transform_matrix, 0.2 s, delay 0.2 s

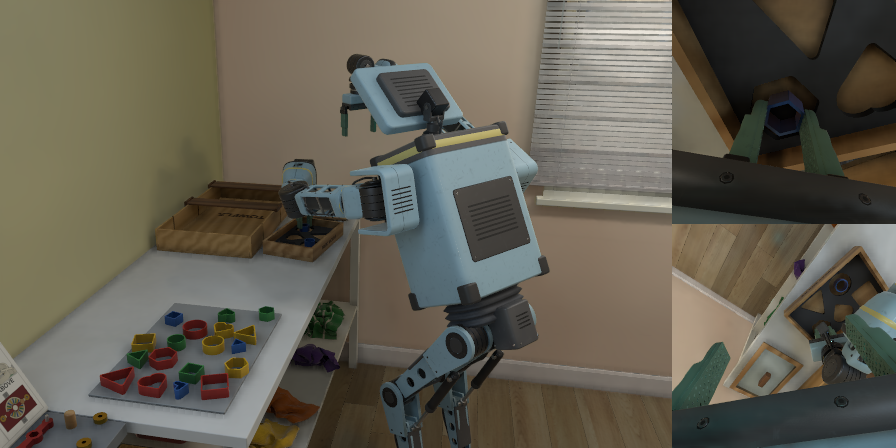R 431 20 411, 0 0 -100, 0 100 0, 110. L 630 107 42, 0 0 -100, -1 100 0, 32. Base. Camera -1164 1330 841, 75 -57 -35, -60 -80 1
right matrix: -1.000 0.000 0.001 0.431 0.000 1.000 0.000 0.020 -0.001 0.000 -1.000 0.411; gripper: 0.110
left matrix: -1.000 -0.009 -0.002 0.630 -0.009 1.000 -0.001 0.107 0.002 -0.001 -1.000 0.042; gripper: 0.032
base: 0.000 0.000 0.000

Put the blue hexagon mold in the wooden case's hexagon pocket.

left matrix: -1.000 -0.009 -0.003 0.630 -0.009 1.000 -0.001 0.107 0.003 -0.001 -1.000 0.042; gripper: 0.046
